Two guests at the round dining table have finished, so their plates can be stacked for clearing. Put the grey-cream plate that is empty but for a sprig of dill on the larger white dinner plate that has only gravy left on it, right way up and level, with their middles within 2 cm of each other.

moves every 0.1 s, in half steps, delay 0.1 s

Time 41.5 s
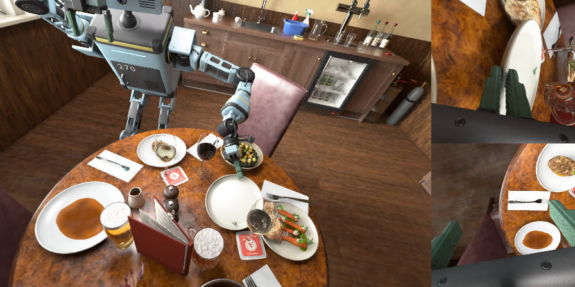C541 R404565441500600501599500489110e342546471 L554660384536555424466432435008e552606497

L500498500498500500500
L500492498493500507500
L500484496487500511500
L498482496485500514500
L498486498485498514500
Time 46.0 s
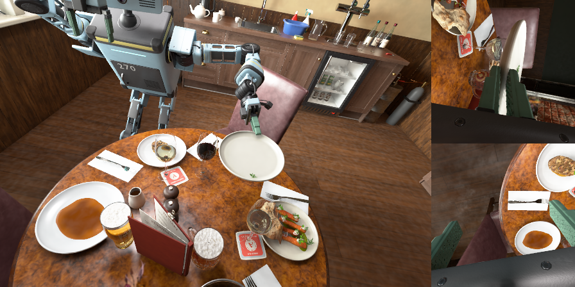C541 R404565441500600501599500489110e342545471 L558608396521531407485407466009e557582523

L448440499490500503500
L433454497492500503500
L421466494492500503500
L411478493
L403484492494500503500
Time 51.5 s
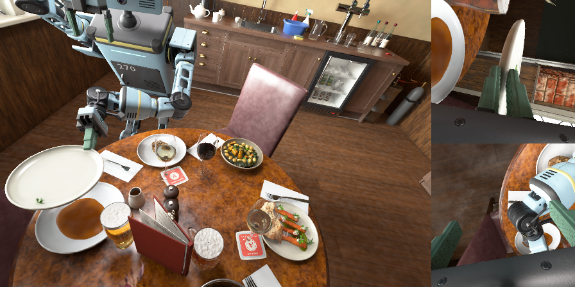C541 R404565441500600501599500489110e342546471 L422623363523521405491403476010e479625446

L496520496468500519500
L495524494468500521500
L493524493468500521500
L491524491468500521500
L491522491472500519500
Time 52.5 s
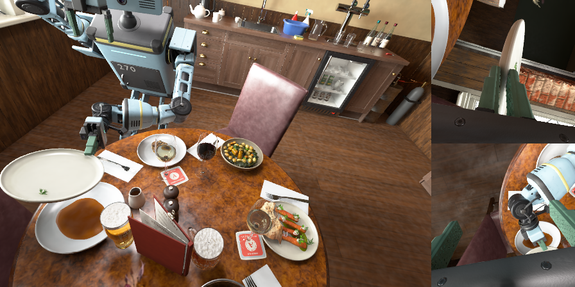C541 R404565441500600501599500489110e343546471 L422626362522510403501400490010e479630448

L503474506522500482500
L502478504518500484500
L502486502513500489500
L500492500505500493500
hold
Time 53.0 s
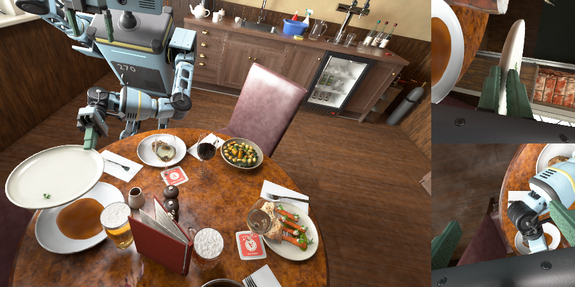C541 R404565441500600501599500489110e343546471 L422622363524525406488405471009e478624446

L500496500
hold
L500498500494500503500
L498506500485500512500
L498516498474500521500
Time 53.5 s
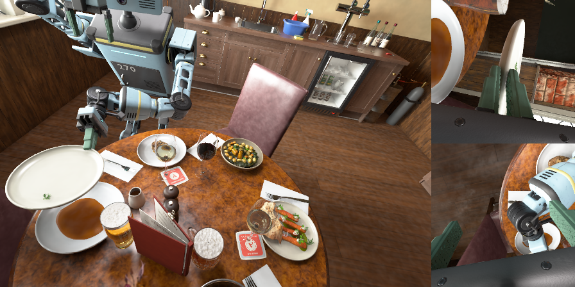C541 R404565441500600501599500489110e343546471 L422623363523522405491404475010e478626446

L498522496470500523500
L495522494470500523500
L491522493468500525500
L489522493468500525500e489522511
L491522491470500525500e483518510
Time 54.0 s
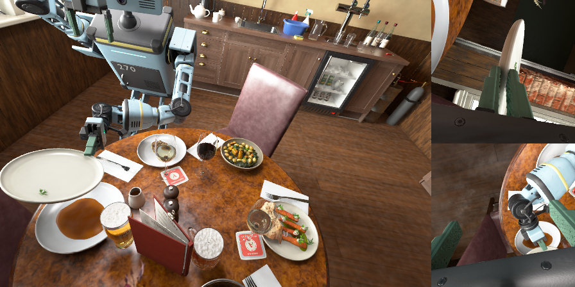C541 R404565441500600501599500489110e343546471 L420630361521500402514401503010e478634450

L491518489474502521500
L498502498492500505500
L507482509515500486500
L511468513524500477500
L511470513524500475500
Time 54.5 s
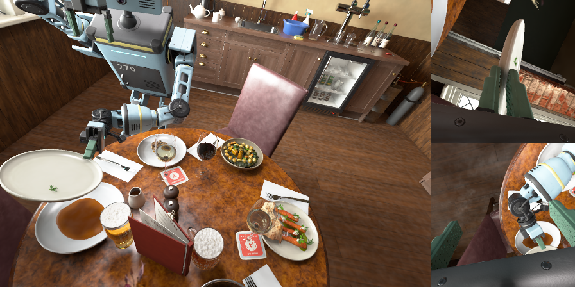C541 R404565441500600501599500489110e343546471 L420629361520503402512401500010e478634450

L509472509524500475500
L507472505524498475500
L503472506524498477500
L500476504522500480500
L502484502
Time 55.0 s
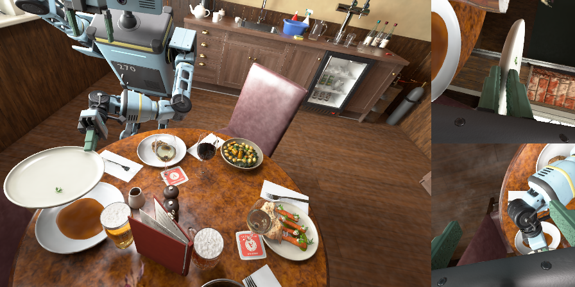C541 R404565441500600501599500489110e343546471 L422623363523524406490404473010e478626446

L502492500498500496500
hold
hold
L500506500485500510500
L498518498472500519500
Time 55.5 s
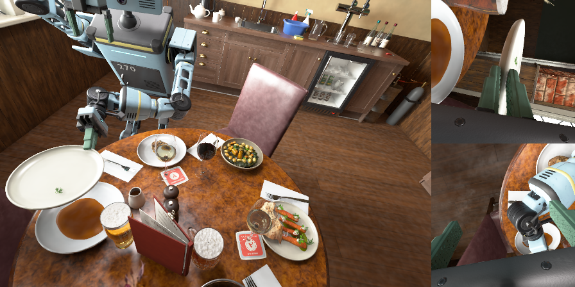C541 R404565441500600501599500489110e343546471 L422623363523522405491403476010e478626447

L498526496466500522500
L495522494468500523500e501526512
L493520493468500523500
L491518491466500522500
L489522489468502521500
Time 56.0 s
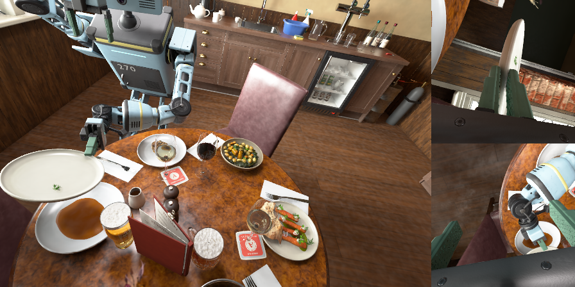C541 R404565441500600501599500489110e343546471 L421629361522497402511401505010e477634450

L491520489472502519500
L498506496487500507500
L505488506506500495500
L507474511519500486500
L509472513524498481500
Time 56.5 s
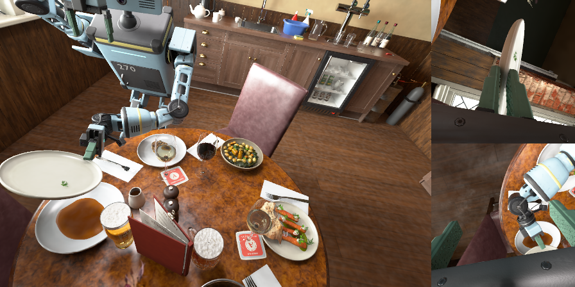C541 R404565441500600501599500489110e343546471 L420630361521496402513401507010e477635451

L507470511526500479500
L507470509526500479500e510468485
L507472507522500480500e504464483
L505478506520500482500
L502482504517500486500
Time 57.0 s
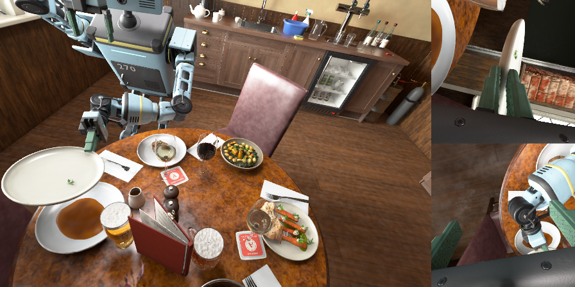C541 R404565441500600501599500489110e342546471 L422624363522519404494402479010e479627447

L500484502513500489500
L500490500505500493500
hold
hold
hold
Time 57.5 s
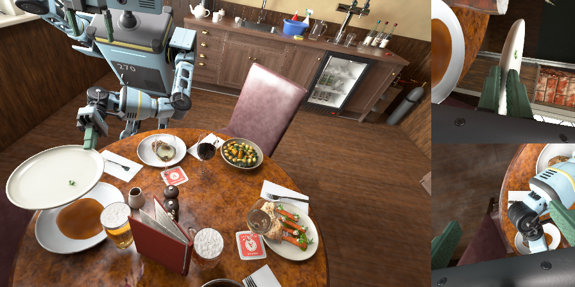C541 R404565441500600501599500489110e342546471 L422622363523525406488405472010e478625446

L500508500
L502522498498500500500
L506544495502500498500
L507560493506498497500
L507578493508500497500
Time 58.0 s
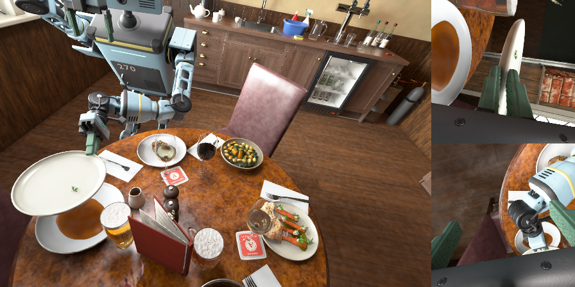C541 R404565441500600501599500489110e342546471 L423632362524528407487406468010e478628447

L507588491508500497500
L511586491506500497500
L507570493504500498500
L504548498502500498500e498510504
L502528498500500498500
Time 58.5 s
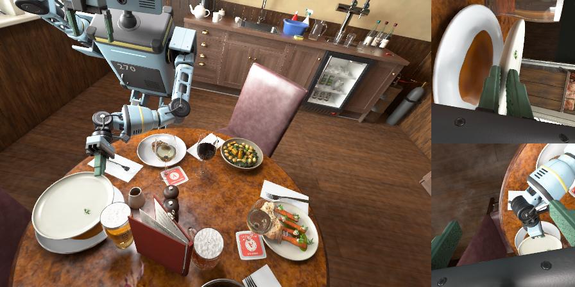C541 R404565441500600501599500489110e342546471 L425652360525535410484409461010e477634450

L502510500
L500502500
hold
hold
L500500500498500502500
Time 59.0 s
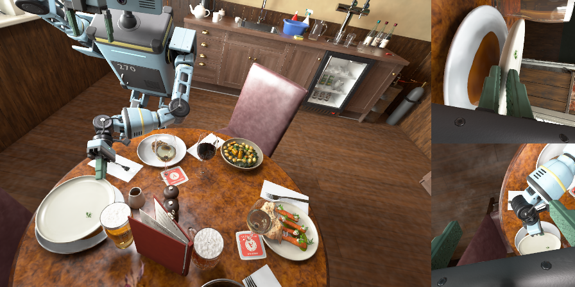C541 R404565441500600501599500489110e343546471 L425654359525535410483410460010e477634450

L502506498500500502500
L502514498500500502500
L500518500
L500520500498500500500
L500518500500500498500
